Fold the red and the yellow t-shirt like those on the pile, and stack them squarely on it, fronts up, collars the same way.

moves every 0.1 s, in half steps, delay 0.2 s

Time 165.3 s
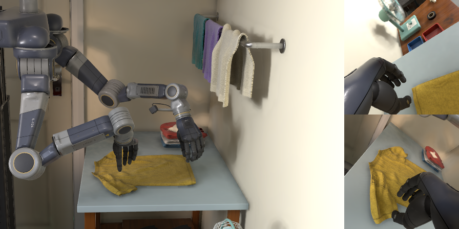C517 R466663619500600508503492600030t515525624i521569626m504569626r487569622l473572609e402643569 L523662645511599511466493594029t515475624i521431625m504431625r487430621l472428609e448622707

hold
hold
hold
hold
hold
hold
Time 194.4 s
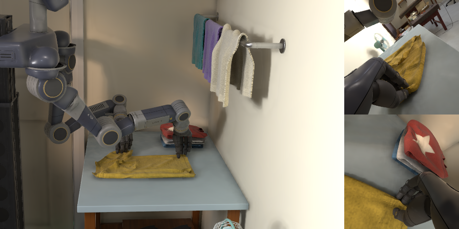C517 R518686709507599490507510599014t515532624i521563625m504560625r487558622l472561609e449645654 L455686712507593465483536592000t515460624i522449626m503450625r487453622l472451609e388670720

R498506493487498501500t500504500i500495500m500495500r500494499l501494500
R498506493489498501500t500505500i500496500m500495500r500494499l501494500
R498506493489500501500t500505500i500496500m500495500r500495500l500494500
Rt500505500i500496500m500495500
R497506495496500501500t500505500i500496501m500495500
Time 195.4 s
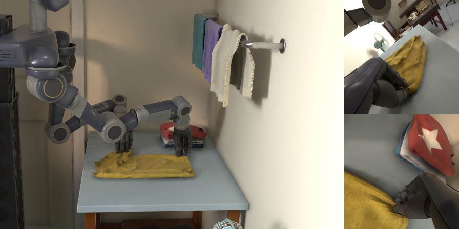C517 R518686708506597478507522597000t515539626i521552626m504550627r487547622l472549610e452641655 L455686712507593465484536592000t515460624i522449626m503450625r487453622l472451609e388670720

Rt504537482i498480491m501488494
Rm501488493
Ri497481491
hold
L500504498
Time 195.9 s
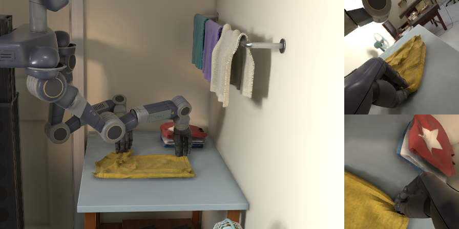C517 R518686708505597478507522597000t515542625i521551626m504549627r487547622l472549610e452642655 L455686712507593465483536592000t515460624i522449626m503450625r487453622l472451609e388670720

R498498493506498500500 L500494492504500501500
R498492491513496499500 L500480485506500500500
R499484487516496500500 L501472482506502500500
R499480487518496501500 L500470477506502500500
R500482485518496501500 L500470475507500498500
R500484484516496500500 L501472471507500498500
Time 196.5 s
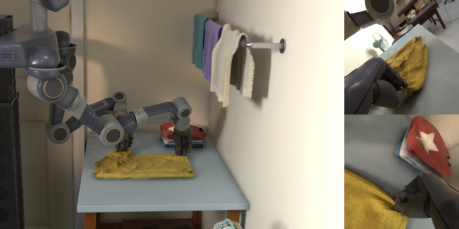C517 R518684707506599485504514599000t515542625i522552626m504549627r487547622l472549610e450644653 L455683710506595468484533593000t515460624i522449626m503451625r487453622l472451609e389670721

R500486484516498500500 L500474467506500500500
R500486484518498501500 L501476463506500500500
R501488480518496501500 L504478462507500498500
R501488480516496500500 L502480459507500498500
R501490480516496500500 L503484457507500498500
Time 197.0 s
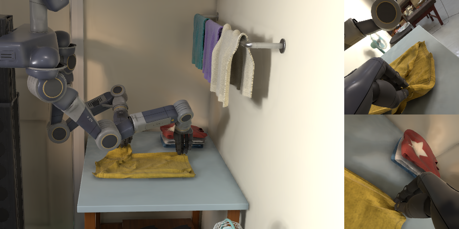C517 R518680703506600505501495600000t515542625i522551626m504549626r487547622l472549610e449648649 L456675701507597475485526595000t515460624i522449626m503451625r487453622l472451609e389670724

R502492478518496501500 L503486457507500498500
R501496480518496501500 L501490457506500500500
R501498480516496500500 L501494457506500500500
R501498480516496500500 L502498459507500498500
R501500480518496501500 L502500459507500498500
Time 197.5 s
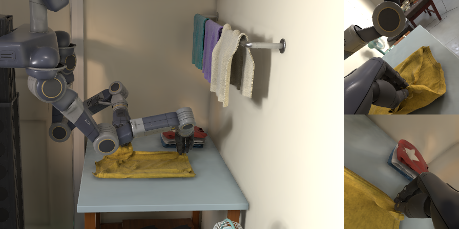C517 R519678698505598521497479598000t515542625i522551626m504549626r487547622l472549610e448650646 L457671690508598482485519597000t515460624i522449626m503451625r487453622l472451609e392670729

R501504480518496501500 L502504461506500500500e516496525
R501506482516496500500 L503508464507500498500e516496525
R500508484516496500500 L502510468507500498500e515498514
R500508485516496500500 L500512469504500499500e514498510
R499510487516496500500 L501516473504500499500e511498507
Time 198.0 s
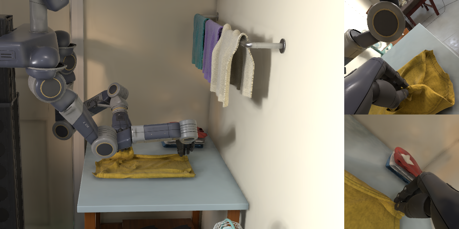C517 R520679693504593537493463593000t515542625i522551626m504549627r487547622l472549610e448652642 L458672680510599489485512598000t515460623i522449626m503451625r487453622l472451609e396669734

R499512487518496501500 L502520478507500498500e509500504
R499514489518496501500 L501522482507500498500e504500499
R500512492516496500500 L500520485507500498500e501500496
R499506496510498501500 L498512491
L497504497
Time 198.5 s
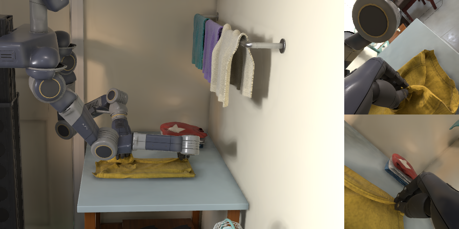C517 R520682691502585553490448585000t515542625i522551626m504549627r487547622l472549610e450652640 L459678673511599495486507599000t515460623i522449626m503451625r487453622l472451609e398669734

hold
hold
hold
hold
hold
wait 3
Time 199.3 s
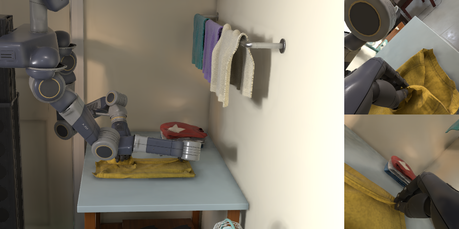C517 R520683691502584555490445583000t515542625i522551626m504549627r487547622l472549610e450652640 L459679673511599496486506599000t514459623i522449626m503450625r487453622l472451609e397669734

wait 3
R500500494 L499500498502500500500
R501500490
R500500485 L499502496502500500500
R501498482502500499500 L500502494504500501500
R501500480 L500502492504500499500
R501500480 L500502492
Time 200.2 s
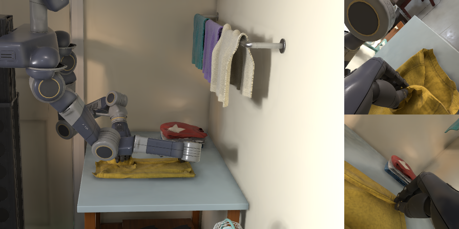C517 R520683688502583555490445583000t515542625i522551626m504549627r487547622l472549610e450652638 L459679672510599498486503599000t514459623i522449626m503450625r487453622l472451609e400669736

R501500480 L500502494502500500500
R501500480502500500500 L498500493504500501500
R500500484 L497500495
R499498489 L499502498502500500500
R497498495
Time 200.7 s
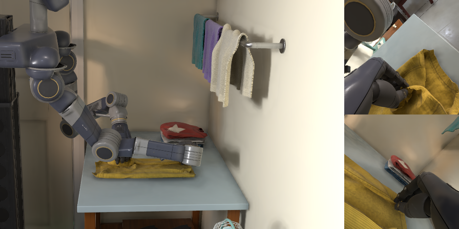C517 R521683682502582557490444582000t515542625i522551626m504549627r487547622l472549610e451652636 L459680670510599501486501599000t514459623i522449626m503450625r487453622l472451609e403668737

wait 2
L498498500
Rt504534483m501489494 Li497521490m502509495
R498496500t502522489i498489495m500497496r500506500l499505500 L498500501492500498500t503481492i498512495m501502498r500494500l499495501
R499494498t500500497i499505499m500509498r499517502l499514501 L497500503484500496500t501501499i499495500m500490500r499483502l498487501
R499492496t499483500i499516500m499521501r500519501l500520500 L497500503478500497500t500515501i499485500m500484500r500481501l499480501
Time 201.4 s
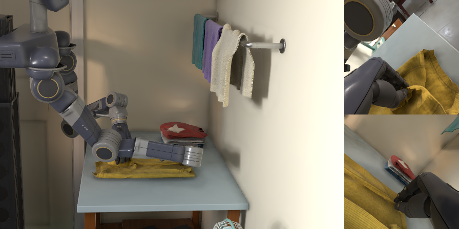C517 R521683682502582557490444582000t515542625i522551626m505549627r487547622l472549610e451652636 L459680670510599501486501599000t515459623i522449626m504450625r487453622l472451609e401669736

R499492496t500480500i499517499m500516500r501516499l501515500 L495500503476500496500t501519502i500483499r501484499l500485500
R500492494t500482501i499514500m500513500r501509499l501507499 L495500503474500496500t501517502i500485499m500488500r501491499l501493499
R499492489t500493500i500505500m500504499r500504499l501505499 L495500503474500496500t500507501i500494500m500494500r500496499l502495499
R499492487t500499500 L493502502478500497500t500501500i500499500m500497500
R500490485 L492504500482500497500
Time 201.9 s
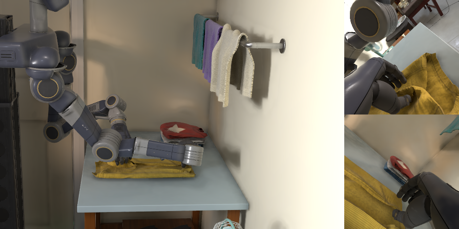C517 R521681680502582557490444582030t515524624i521570625m504569625r488569622l472568610e452651636 L459680670514597478486524596030t515476625i521430625m504432625r488431622l471432610e383669717

R501484482 L493506496488500499500l500499500
R501478480 L494506490494500499500e492494482
R502468478 L496502484e496496491
R500462477 L497502481500500500500e499498498
R499464479 L495502478
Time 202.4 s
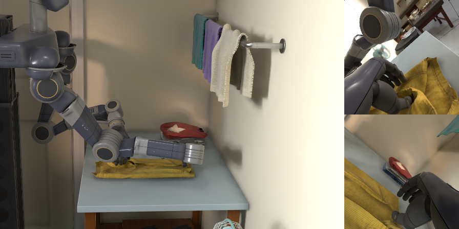C517 R522677675502582557490444582031t515524624i521570626m504570625r487569622l473572609e453651634 L458681668516593466487536592031t515476625i521431625m504430625r487431622l473428609e378667708

R500470484 L495500478
R501478488 L495498478
R499484489 L497496481
R498488493 L496490483
R499492496 L497484487
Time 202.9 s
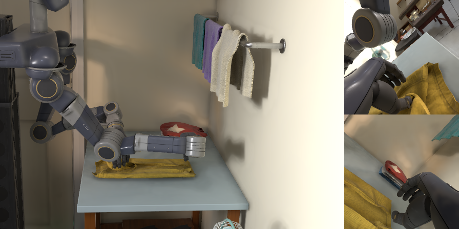C517 R522669670502582557490444582031t515524624i521570626m504570625r487569622l473572609e454650633 L457681662515593466487536592031t515476625i521431625m504430625r487431622l473428609e377667709

L498472493
L500464502
L499462510
L500466515
L499480510
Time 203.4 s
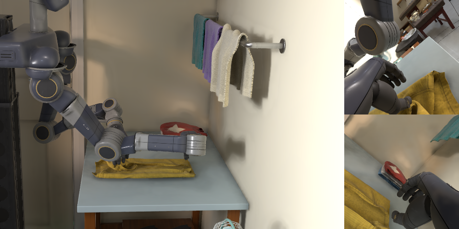C517 R522668669502582557490444582031t515524624i521570626m504570625r487569622l473572609e455650633 L457675660516593467487535593031t515476625i521431625m504430625r487431622l473428609e381668713

hold
hold
hold
hold
R498494501 L498496501e504496501
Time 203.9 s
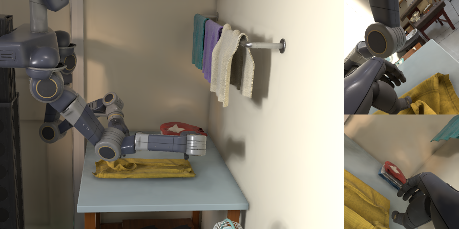C517 R522668670502582557490444582031t515524624i521570626m504570625r487569622l473572609e455650633 L457671662515593466487536592031t515476625i521431625m504430625r487431622l473428609e384670719

R498482500e503480505 L498482501e504484501
R498466500e503464505 L498466500e505470505
R498452501e503458503 L498454500e512462518
R498448501e502458500 L498450501e516462527
R498454500e502458499 L500456502e509462515
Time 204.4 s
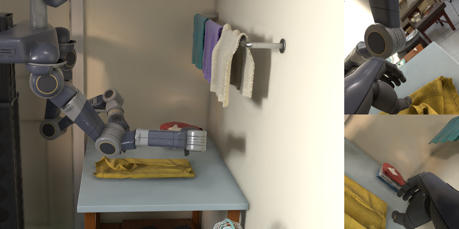C517 R522663670502582557490444582031t515524624i521570626m504570625r487569622l473572609e455646634 L457665662515593466486536592031t515476625i521431625m504430625r487431622l473428609e385666719

R498462500e502458499 L498462500e502460500
R498464500e500460498 L498466500e496460493
R498472500e500462498 L496474499e487458478
L498488501e490476483
Le499494496
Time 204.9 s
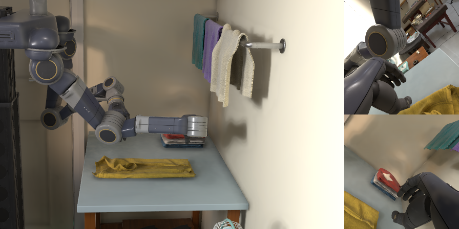C517 R522651670502582557490444582031t515524624i521570626m504570625r487569622l473572609e455634634 L457654662516593466487536592031t515476625i521431625m504430625r487431622l473428609e386655721

hold
hold
hold
R499500496496506501500t500502500i500499500m500499500r500498500l500498500 L507500514501496502500t500498500r500502500l500502500
R501504488493512504500t501506499i500497499m500498499 L517502529503490505500t500493499i500503500m500502500
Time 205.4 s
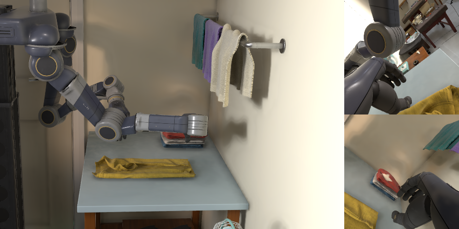C517 R523651669502582557490444582031t515524624i521570626m504570625r487569622l473572609e455632634 L457653662515593466487536592031t515476625i521431625m504430625r487431622l473428609e384652718

R503508482488518507500t500502500i500498500m500498500r500499500 L532506545506482508500t500498500i500502500r500501500
R504510476483524508500t500505499i500497499 L541508556508476510500t500495499i500503500
R503512478483528508500t500508498i500496499m500498499 L547510559508476510500t500502500i500501500m500501500
R505514481483528508500t500498500i500501500m500499500 L548510556508474510500i500499500
R504516483482526508500i500502501 L549510550508474510500i500499500
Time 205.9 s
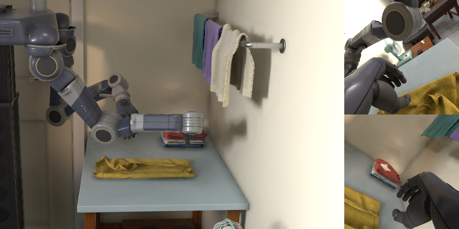C517 R524653665505588547507453588023t515529624i521566625m504568625r487568622l472570609e451635634 L466655673513595473470530591024t515471624i521433625m504432625r487432622l472430609e390653727

R504516484482526508500m500501501 L553514544508476510500
R505516489483526508500t500498501 L555516537508476510500
R503518495483526508500 L557514527508474510500
R503518497485526511500 L559514519507474512500
R504518499489526512500 L559516511505474512500e558478533
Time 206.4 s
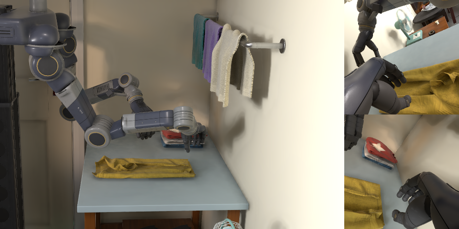C517 R526659660508596528536471589026t515526624i521568625m504567626r487568622l472570609e444639635 L482660687507598484444517581026t515474624i521433625m504433625r487432622l472430609e403649744

R504520501490526514500 L562518508501474511500e554478524
R503522503492528516500 L564520506499474512500
R505524503494528517500 L566522507499472512500
R503524503494526517500 L566524507499472512500
R502524507494526517500 L566526507498472514500
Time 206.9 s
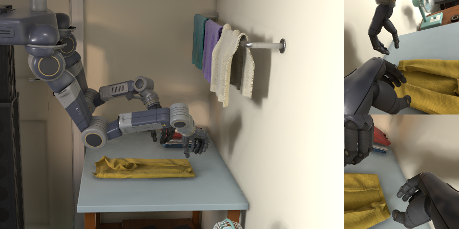C517 R527665660499598518561486578026t515526625i521568625m504568626r487568622l472570609e442641637 L500665689498599486424507565026t515474624i521433625m504433625r487432622l472430609e419643749

R504526509494526517500 L568528507498472514500
R504528509494526517500 L572530508501472513500
R503528511494526517500 L570530508501472513500
R501522511495522513500 L556524506499478510500
R500514508496514509500 L538516506499486506500
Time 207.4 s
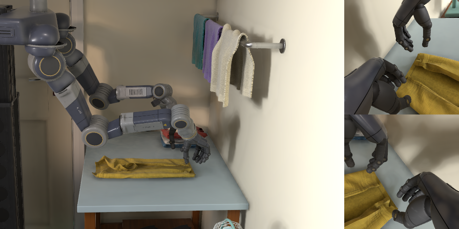C517 R528673662488598514578501562026t515526625i521568625m504568626r487568622l472570609e441640639 L518672691489598485411497545026t515474624i521433625m504433625r487432622l472430609e432637748

R499506504 L516506502500492502500
R498500501500502500500
hold
hold
R500506500500500498500 L500506500500500498500
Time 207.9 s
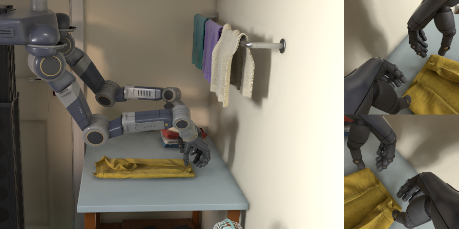C517 R528675663483598514584507555026t515526625i521568625m504568626r487568622l472570609e441640640 L525675692486597483407493536026t515474624i521433625m504433625r487432622l472430609e439633745

R501514502501500496500 L500514500499500496500
R503522503502500492500 L500522498500500492500
R503526503504500491500 L500528498501500490500e487508501
R500530502504500493500 L499532498500500492500
R498530500501500496500 L498530500499500496500
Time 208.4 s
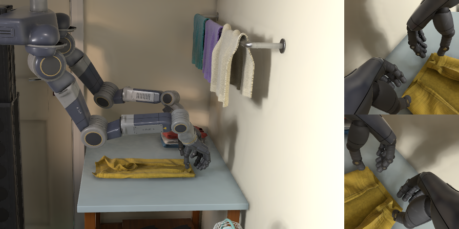C517 R529679664487598515584503555026t515526625i521568625m504568626r487568622l472570609e440641640 L526679692490598483407497536026t515474624i521433625m504433625r487432622l472430609e437635744

R498524500 L496524499
R498516500 L498516500
R498508500 L498508500
R498504500
hold
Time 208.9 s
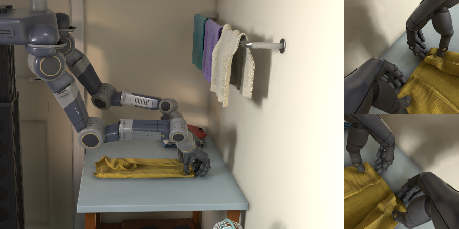C517 R530686664490598516584500555026t515526625i521568625m504568626r487568622l472570609e438642639 L526686692493598482407500536026t515474624i521433625m504433625r487432622l472430609e435636744

hold
Rt500506500i500495500m500494500r500495500l500495500 Lt500496500i500505500m500505500r500505500l500505500
R496504499500500502500 L498502500501500502500
R496504499497500505500i500494500m500494500r500495500l500495500 L498502500502500507500i500505500m500505500r500505500l500505500
R498504500494500507500t500506500i500494500m500494500r500495500l500495500 L498502500502500507500t500496500i500505500m500505500r500505500l500506500
R498504500494500507500t500506500i500494500m500494500r500495500l500495500 L496502499504500509500t500496500i500505500m500505500r500505500l500506500
